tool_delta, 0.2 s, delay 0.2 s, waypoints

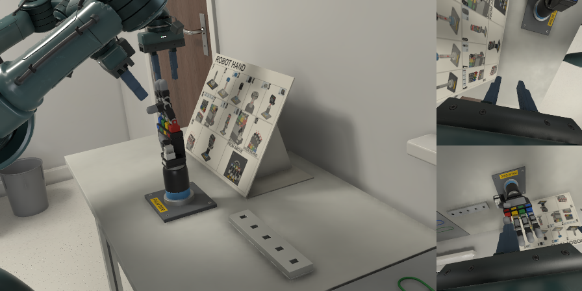R -192 277 1078, 45 87 22, -42 -1 91, 0. L -169 312 1368, 0 100 0, -91 1 -42, 34. Base. Camera 567, -4 36 93, 99 10 0

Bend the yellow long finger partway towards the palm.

R441518499500500501500 L500500500500500500500 B499500500
